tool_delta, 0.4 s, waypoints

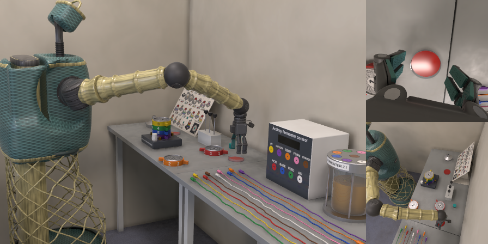R 303 723 2441, 0 100 0, 16 0 -99, 99. Base. Camera 780, 0 23 97, 100 -2 0

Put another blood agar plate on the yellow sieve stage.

R488500532500500500500 B500500500
